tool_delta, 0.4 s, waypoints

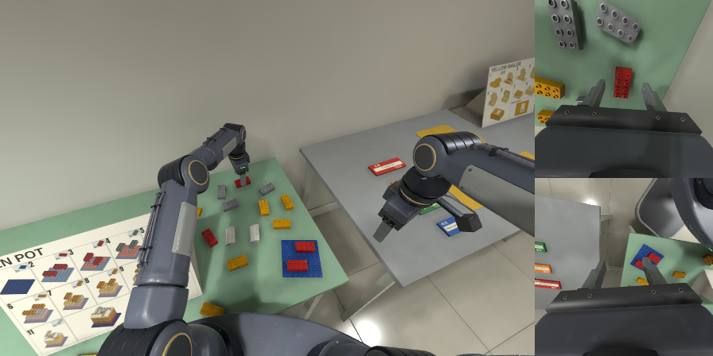R 280 465 267, 0 100 0, -82 0 -57, 66. L -116 714 651, 1 100 -1, -43 1 90, 66. Base. Camera 759, 0 74 67, 100 0 0

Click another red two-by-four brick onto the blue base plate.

R500500500500500500500 L500501503499500500500 B500500500
